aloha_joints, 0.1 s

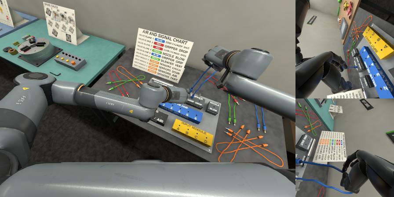R joints 3 84 -17 137 24 -53 29, 544 -299 341, 43 -38 -82, 83 53 19, 0, tips 17 36 108, 24 53 110, 6 45 64, -14 43 56. L joints 63 39 -90 123 10 -43 16, 439 -140 236, 63 -14 -76, 15 99 -6, 42, tips 17 -18 124, 26 -75 125, 6 -76 124, -15 -76 121. Torso joints 772. Base. Head 0 57. Camera 120 -1 713, 54 0 -84, 0 -100 0
[1.094, 0.686, -1.568, 2.140, 0.167, -0.748, 0.276, 0.43, 0.017, -0.018, 0.124, 0.026, -0.075, 0.125, 0.006, -0.076, 0.124, -0.015, -0.076, 0.121, 0.058, 1.470, -0.295, 2.386, 0.421, -0.924, 0.506, 0.00, 0.017, 0.036, 0.108, 0.024, 0.053, 0.110, 0.006, 0.045, 0.064, -0.014, 0.043, 0.056, 0.772, 0.000, 0.000, 0.000, -0.001, 0.999]

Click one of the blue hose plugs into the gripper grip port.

[1.094, 0.685, -1.568, 2.138, 0.167, -0.748, 0.276, 0.43, 0.017, -0.018, 0.124, 0.026, -0.075, 0.125, 0.006, -0.076, 0.125, -0.016, -0.077, 0.121, -0.196, 1.550, -0.123, 2.393, 0.376, -0.654, 0.453, 0.00, 0.018, 0.043, 0.104, 0.024, 0.046, 0.105, 0.006, 0.045, 0.064, -0.013, 0.042, 0.057, 0.773, 0.000, 0.000, 0.000, 0.000, 0.999]
